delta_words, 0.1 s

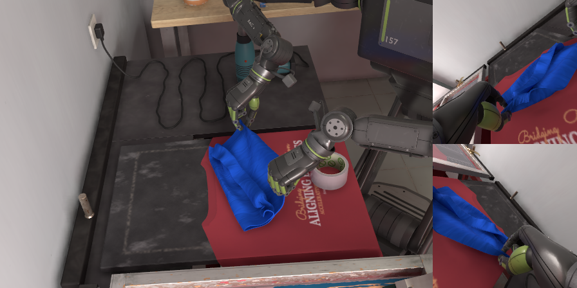R 2 865 1039, -2 100 -1, -92 -3 -40, 0, tips 16 39 123, 16 57 124, 7 45 63, -10 43 56, -22 42 51. L 85 865 791, -5 100 -1, 99 5 15, 0, tips 16 -40 123, 16 -57 124, 6 -45 63, -10 -43 56, -22 -42 51. Camera 946, -6 66 74, 100 8 0

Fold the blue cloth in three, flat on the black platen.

R left 17 up 30 near 5 tipnear 2 cw 1 tipleft 1t501509497i501490497m500500500r500500500l500500500 L left 20 up 30 near 6 ccw 1 tipleft 2t500491497i502510496m500500501r500501500l501501501
